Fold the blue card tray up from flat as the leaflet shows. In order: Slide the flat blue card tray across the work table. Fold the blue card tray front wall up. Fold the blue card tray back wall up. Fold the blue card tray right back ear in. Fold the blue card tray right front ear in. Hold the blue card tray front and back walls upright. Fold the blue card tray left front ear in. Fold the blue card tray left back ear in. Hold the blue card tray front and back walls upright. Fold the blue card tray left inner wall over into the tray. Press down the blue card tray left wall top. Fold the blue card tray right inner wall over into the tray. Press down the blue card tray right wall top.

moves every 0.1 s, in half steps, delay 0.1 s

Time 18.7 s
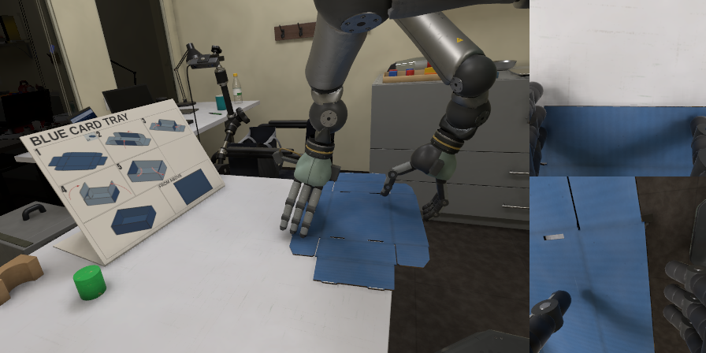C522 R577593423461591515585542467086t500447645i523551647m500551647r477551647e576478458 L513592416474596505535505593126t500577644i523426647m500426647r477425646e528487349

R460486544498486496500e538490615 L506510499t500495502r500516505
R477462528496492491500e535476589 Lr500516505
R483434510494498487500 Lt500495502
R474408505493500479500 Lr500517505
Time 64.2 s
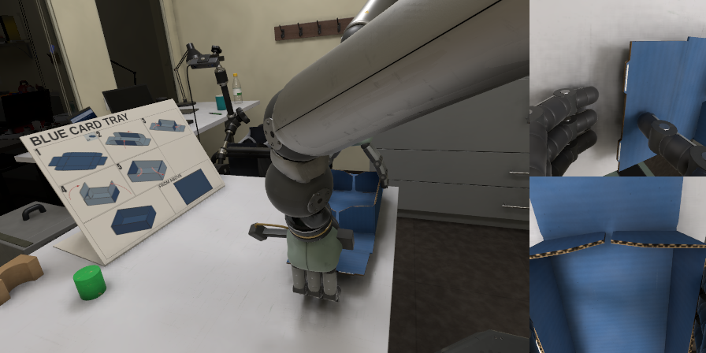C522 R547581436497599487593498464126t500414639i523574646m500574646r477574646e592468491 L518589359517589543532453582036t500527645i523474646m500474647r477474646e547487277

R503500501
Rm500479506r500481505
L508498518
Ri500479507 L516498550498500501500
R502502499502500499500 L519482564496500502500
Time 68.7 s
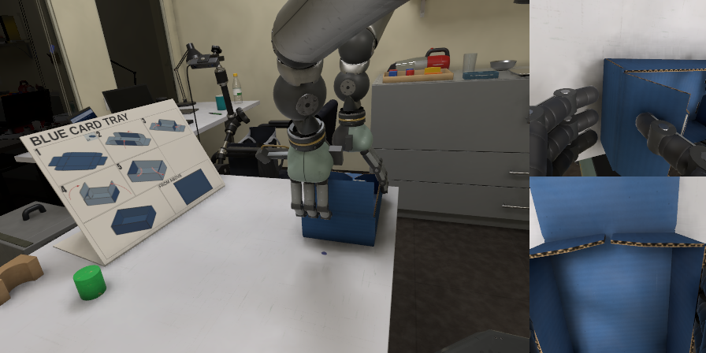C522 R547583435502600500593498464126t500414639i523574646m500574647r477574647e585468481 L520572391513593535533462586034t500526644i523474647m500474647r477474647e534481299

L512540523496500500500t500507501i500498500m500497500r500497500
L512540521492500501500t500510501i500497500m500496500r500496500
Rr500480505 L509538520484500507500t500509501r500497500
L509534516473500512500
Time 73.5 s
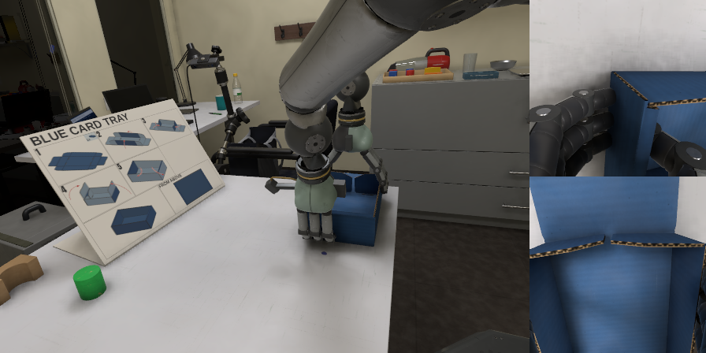C522 R547583434502600500593498464126t500413639i523574646m500574646r477574646e585468481 L521590393510595528534470589005t500513644i523490645m500490645r477490645e530488309

hold
Rt500510506i500501500m500502500r500502500
Rt500504501i500508496m500509496r500508496
Rt500494495i500517491m500518491r500517491
Rt500488489i500520487m500517490r500520487
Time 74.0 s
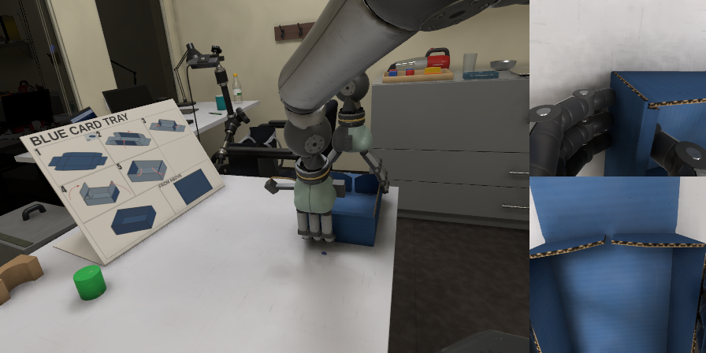C522 R546583434502600500593498464126t500412638i523578645m500578645r477578645e585468481 L521591393511595528534470589005t500513644i523490645m500490645r477490645e530488309

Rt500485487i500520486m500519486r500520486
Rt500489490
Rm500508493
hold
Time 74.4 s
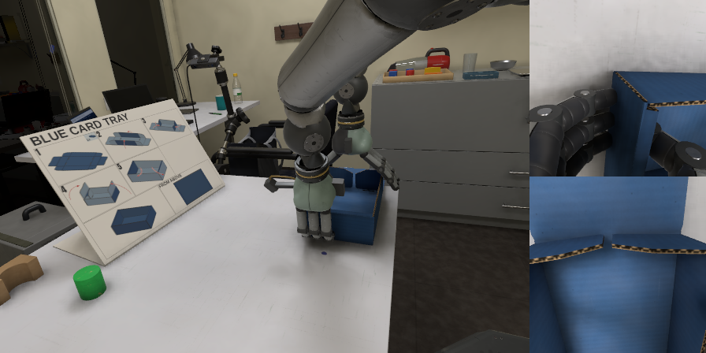C522 R547585434503600500593497464126t500400628i523600631m500599632r477600631e585469480 L521590394511595529534469589004t500513644i523491645m500491645r477490645e530488309

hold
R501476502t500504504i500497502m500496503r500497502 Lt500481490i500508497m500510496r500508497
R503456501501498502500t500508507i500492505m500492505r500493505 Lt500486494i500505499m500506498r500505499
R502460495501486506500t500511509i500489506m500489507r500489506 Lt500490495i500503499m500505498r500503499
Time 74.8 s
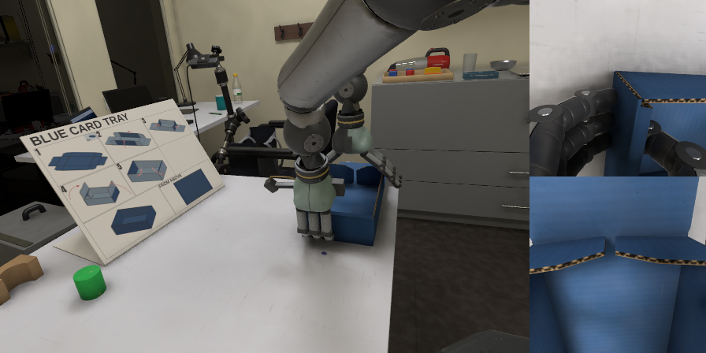C522 R547583434504600500593496464126t500398626i523602629m500601629r477601629e585468480 L521590394511595529534469589004t500513644i523492644m500491645r477490645e531488309

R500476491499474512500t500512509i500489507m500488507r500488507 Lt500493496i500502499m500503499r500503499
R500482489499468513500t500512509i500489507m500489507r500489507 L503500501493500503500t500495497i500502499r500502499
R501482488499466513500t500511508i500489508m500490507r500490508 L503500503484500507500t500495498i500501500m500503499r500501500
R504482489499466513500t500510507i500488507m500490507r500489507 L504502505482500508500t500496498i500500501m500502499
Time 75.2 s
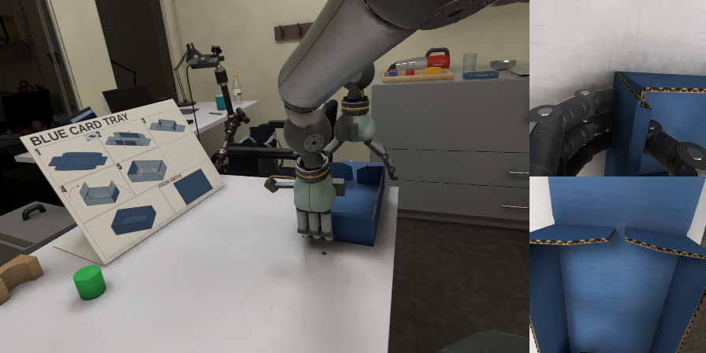C522 R546576433496600500598504480126t500410635i523589637m500588638r477588637e587462482 L521590394510596527534471589006t500514644i523491645m500490645r477490645e530487310

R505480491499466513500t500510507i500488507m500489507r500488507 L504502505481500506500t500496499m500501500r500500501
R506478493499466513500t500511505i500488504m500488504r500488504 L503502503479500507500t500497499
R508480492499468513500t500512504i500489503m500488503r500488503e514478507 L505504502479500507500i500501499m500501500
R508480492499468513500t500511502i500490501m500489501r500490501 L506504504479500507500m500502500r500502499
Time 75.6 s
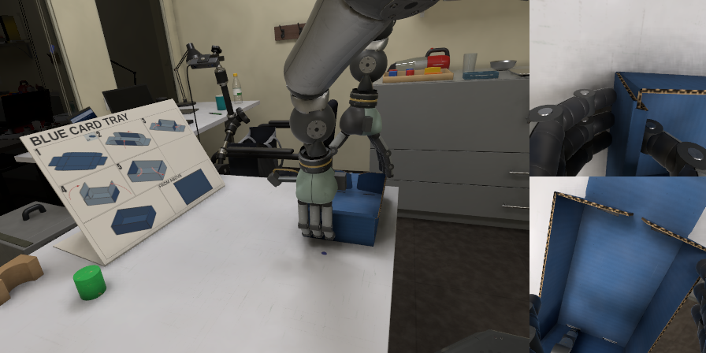C522 R547571430485599497598515509126t500423644i523572646m500573646r477573646e590456484 L521590394504599511536489593006t500514644i523490646m500490645r477489646e527485323

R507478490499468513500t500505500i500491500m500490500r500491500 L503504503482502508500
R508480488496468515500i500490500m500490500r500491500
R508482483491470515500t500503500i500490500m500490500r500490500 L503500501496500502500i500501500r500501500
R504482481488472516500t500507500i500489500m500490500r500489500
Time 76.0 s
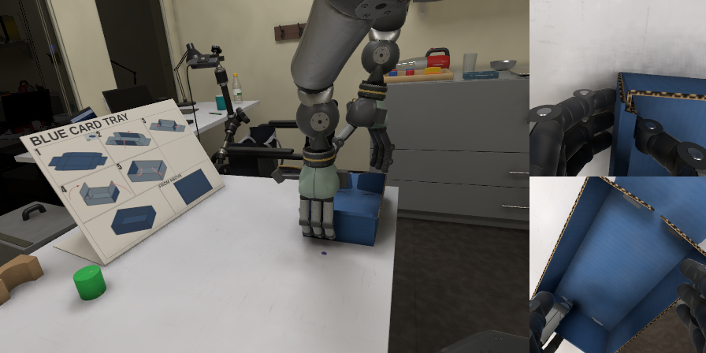C522 R548568428477597492592524530112t500431645i523561647m500561647r477562647e593453487 L521591394500600501537499593006t500514644i523490645m500490646r477490646e527484330

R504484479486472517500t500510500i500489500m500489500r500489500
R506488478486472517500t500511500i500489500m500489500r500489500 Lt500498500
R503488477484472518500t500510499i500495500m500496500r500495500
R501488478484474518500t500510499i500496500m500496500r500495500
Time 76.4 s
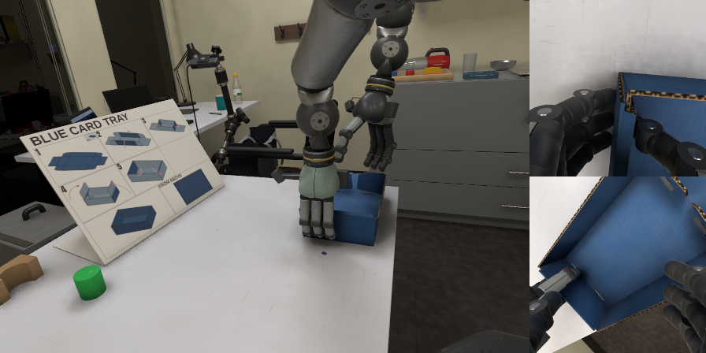C522 R548564422467591474578541547088t500441646i523547647m500547647r477548646e601456497 L521591394500600500536500593006t500514644i523490645m500490646r477489646e527484330

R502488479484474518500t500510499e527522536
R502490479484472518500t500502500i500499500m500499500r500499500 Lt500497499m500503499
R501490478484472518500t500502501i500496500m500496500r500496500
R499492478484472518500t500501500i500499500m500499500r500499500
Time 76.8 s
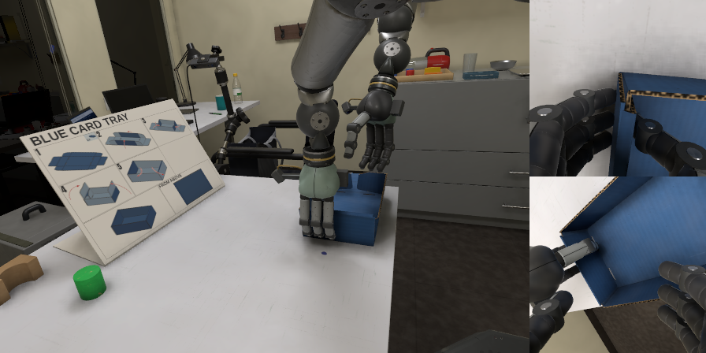C522 R548561417463582457560557556079t500449645i523545647m500545647r477545646e606462505 L521591394500600500536500593006t500514644i523490645m500490646r477489646e527484330

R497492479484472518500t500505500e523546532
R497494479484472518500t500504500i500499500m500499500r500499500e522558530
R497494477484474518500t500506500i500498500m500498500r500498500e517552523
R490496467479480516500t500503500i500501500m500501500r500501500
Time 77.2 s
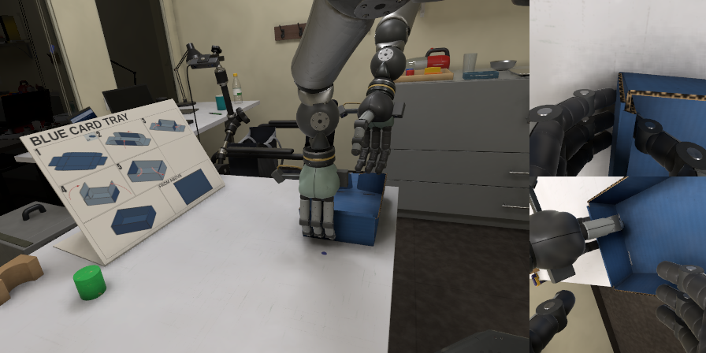C522 R547560412463571440540570559074t500452645i523543647m500543647r477543646e611472511 L521591394500600500536500593006t500514644i523490645m500490646r477489646e527484330

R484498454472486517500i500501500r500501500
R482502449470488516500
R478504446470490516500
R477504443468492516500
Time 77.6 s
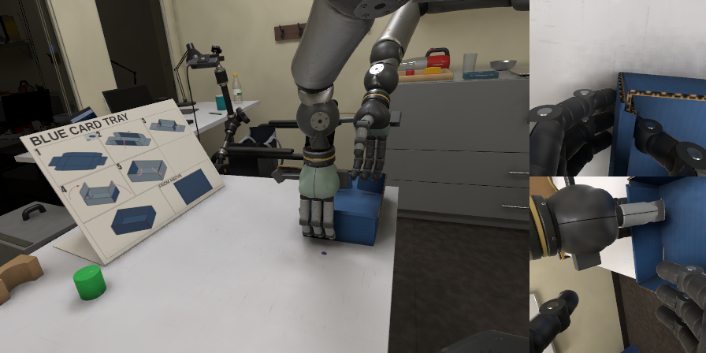C522 R544559404463556425526583549072t500454645i523544647m500544647r477543646e610481511 L521591395500600500536500593006t500514644i523490645m500490646r477489646e527484330

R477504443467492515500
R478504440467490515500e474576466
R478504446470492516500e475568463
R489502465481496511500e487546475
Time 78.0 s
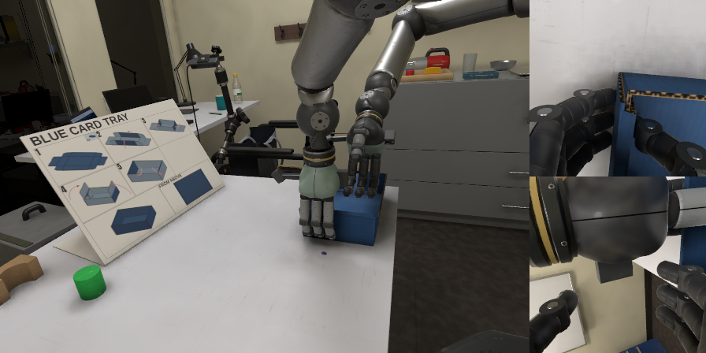C522 R538560391464532412513595529072t500454645i523544647m500544647r477544646e605498506 L521591395500600500536500593006t500514644i523490645m500490646r477489646e527484330

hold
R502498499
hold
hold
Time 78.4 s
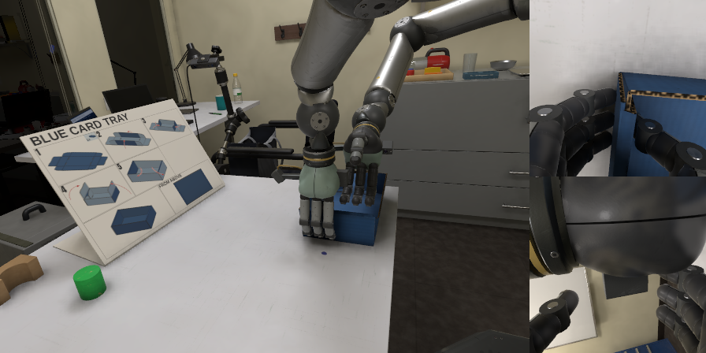C522 R537560387465522409508597521072t500454645i523544647m500544647r477544646e603503503 L521591395500600500536500593006t500514644i523490645m500490646r477489646e527484330

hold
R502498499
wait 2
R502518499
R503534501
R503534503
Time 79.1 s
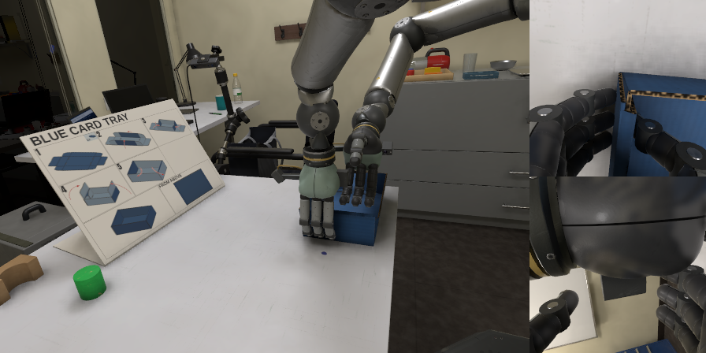C522 R536562386465523409508597521072t500454645i523544647m500544647r477544646e603504502 L521591394500600500536500593006t500514644i523490645m500490646r477489646e527484330

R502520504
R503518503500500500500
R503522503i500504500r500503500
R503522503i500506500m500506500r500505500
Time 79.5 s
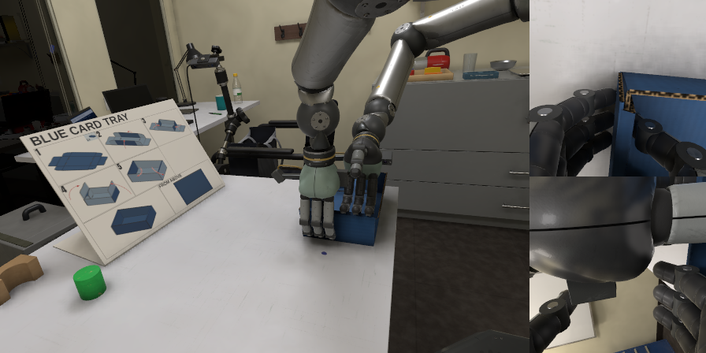C522 R537566387465522409507598521068t500454645i523539647m500540647r477540646e603507501 L521591394500600500536500593006t500514644i523490646m500490646r477489646e527484330

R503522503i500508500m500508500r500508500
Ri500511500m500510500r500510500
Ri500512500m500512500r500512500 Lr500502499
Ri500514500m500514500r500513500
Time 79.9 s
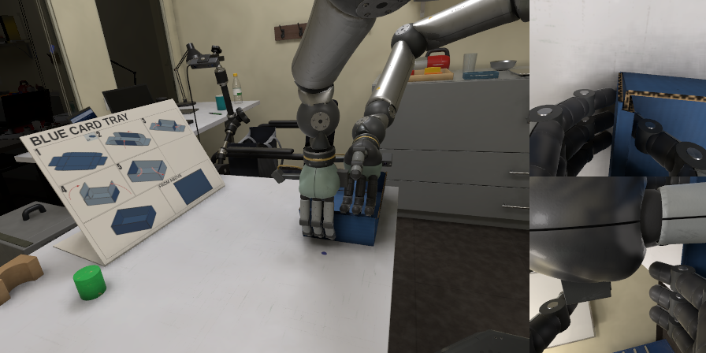C522 R537567387465522409507598521065t500454645i523537647m500537647r477537646e604508501 L521591394500600500536500593006t500514644i523490645m500490646r477489646e527484331

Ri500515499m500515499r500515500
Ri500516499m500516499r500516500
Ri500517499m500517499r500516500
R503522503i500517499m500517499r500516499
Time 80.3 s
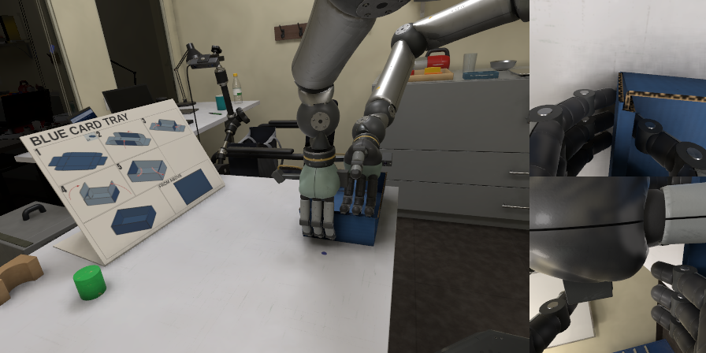C522 R537567387465522409507598521067t500454645i523539647m500539647r477539647e603507501 L521591394500600500536500593006t500514644i523490645m500490646r477489646e527484331

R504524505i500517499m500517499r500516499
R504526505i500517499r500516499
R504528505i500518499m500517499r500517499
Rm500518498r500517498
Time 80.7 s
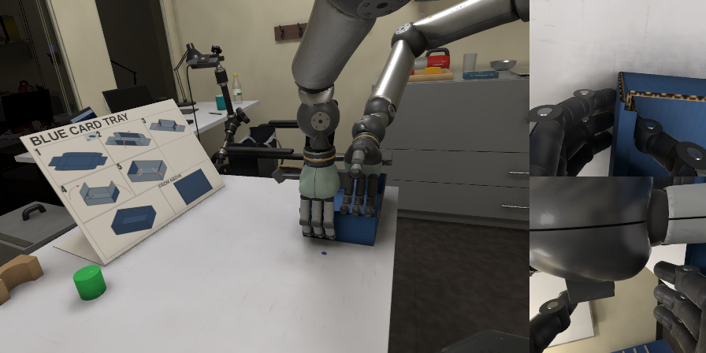C522 R537566387465522409507598521069t500454645i523541647m500541647r477541647e604507501 L521591394500600500536500593006t500514644i523490645m500490646r477489646e527484331

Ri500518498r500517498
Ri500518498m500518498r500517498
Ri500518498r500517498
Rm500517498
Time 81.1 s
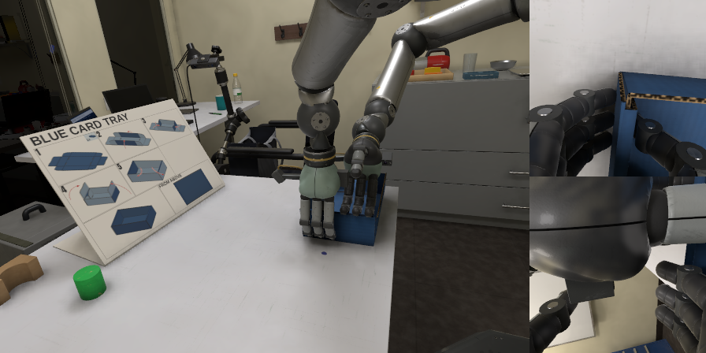C522 R537566387465522409507598521071t500454645i523543647m500543647r477543647e604507501 L521591394500600500536500593006t500514644i523490645m500490646r477490646e527484331

hold
Rm500517498
hold
Rm500517498 Lt500498500
R503516507501504497500r500517498 Lt500499500m500501500r500501500
R502498510503506497500 Lt500500499i500499500m500499500r500499500
R505478515507504497500i500515497 Lt500501500
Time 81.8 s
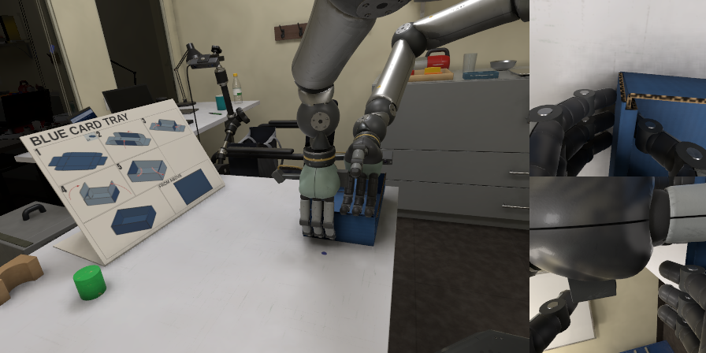C522 R537566388463522410508597521075t500454645i523547647m500547646r477547647e604507502 L521591394500600500536500593007t500515645i523490645m500490646r477489646e527484331

R509460525513502494500t500501500i500507499m500506499r500506499 L502494499t500499500i500501500m500501500r500501500
R513460558520500491500t500503500i500491501m500491501r500491501 L501464502504500498500t500499500i500499500m500501500r500500499
R516478596526498489500t500504500i500485501m500485501r500485501e531410541 L502432504508502499500t500501500i500498500m500499500r500498500
R519490616530498489500t500501500i500486501m500485501r500486501 L502416504508504499500t500505500i500495500m500494500r500494500
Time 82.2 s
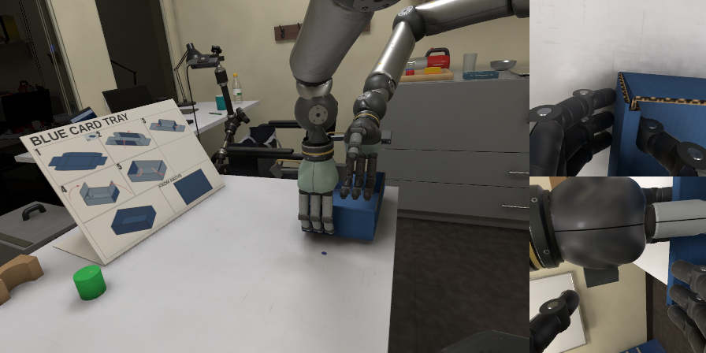C522 R538560398464536414514593533078t500456645i523552646m500552646r477552646e607496508 L521586395501600502537498593008t500516645i523489646m500489646r477489646e527483329

R519496623532500488500t500501500i500488500m500488500r500488500 L502418505507504497500t500502500i500498501m500496500r500497501
R524500623531500486500t500502500i500495500m500495500r500495500e557446534 L525452526502502499500t500504499i500496500m500495500r500496500
R529504619531500486500t500503500i500495500m500496500r500495500e557458530 L551492550492500501500t500501500i500497501e497490571
R537508619531500486500t500499500i500496500m500496500r500496500e554464524 L557524555488500503500t500505500i500494500m500495500r500495500
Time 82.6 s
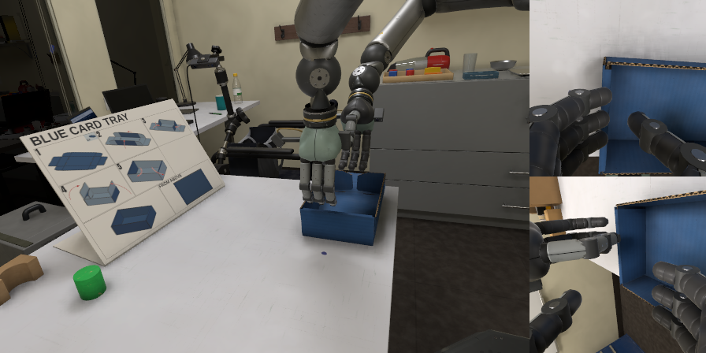C522 R543560424468558425522582553064t500458645i523540646m500539646r477540646e619480517 L525573399502600505538495592017t500519645i523485646m500484646r477484646e528475326

R545512616531498486500t500506500i500492500m500493500r500492500e551468521 L551542545491500504500t500502501i500497501m500497501r500497501
R549512612533498485500t500502500i500499500m500499500r500499500e549480518 L542562532t500505500i500494500m500495501r500495501
R547510606533498485500t500506499i500498500m500498500r500499500e544482515 L532570523498500501500t500507500i500492500m500493500r500493500
R545522601531500486500t500501500i500502500m500502500r500503500e530486509 L518560512t500510500i500490500m500490500r500490500
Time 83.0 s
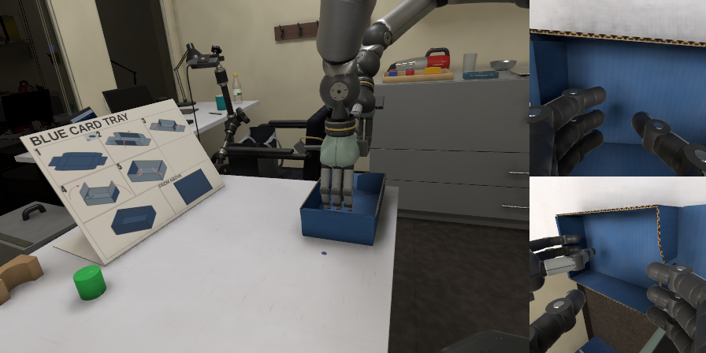C522 R553563450475576440529565570057t500461645i523535646m500535646r477535647e632473522 L534583409500600499538501592025t500523645i523480647m500480647r477480647e527479343

R542534600527500488500i500502500r500502500e526502508 L506544504i500491500m500491500r500491500
R541554593524498489500e518520507 L502532499
R537570584518498492500e515532509 L501524497t500503500
R524578549507500497500e502540504 L500514496
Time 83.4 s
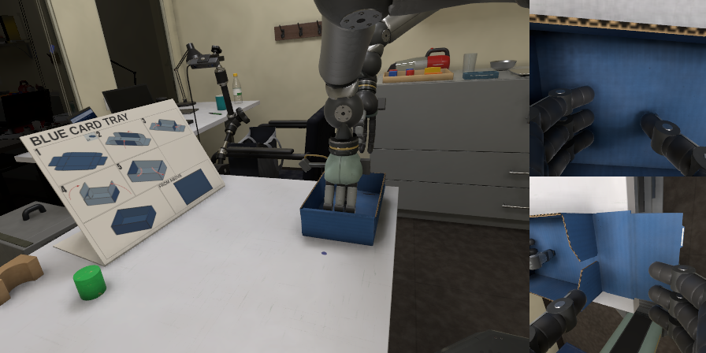C522 R563574474482588457533547582057t500461645i523537646m500536646r477537646e640476525 L536592410499600499538501592042t500530645i523470646m500470646r477470646e528486347

R506582513500500500500e485546500 L500514496
R498582496496500502500e477546497 Lt500503500
R498576495495500502500 Lt500504501
R501550497 Li500499501
